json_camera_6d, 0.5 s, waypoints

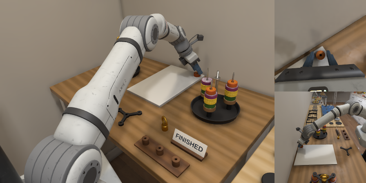R 302 -108 1044, 57 63 53, 24 48 -84, 43. Base. Camera 1393, -11 -85 -52
{"arm": {"position": [0.302, -0.108, 1.044], "rotation": [0.781, -0.611, -0.126, 0.244, 0.484, -0.840], "gripper": 0.043}, "base": [0.000, 0.000, 0.000]}

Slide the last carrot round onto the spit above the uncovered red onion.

{"arm": {"position": [0.303, -0.095, 1.052], "rotation": [0.781, -0.612, -0.127, 0.244, 0.485, -0.840], "gripper": 0.033}, "base": [0.000, 0.000, 0.000]}
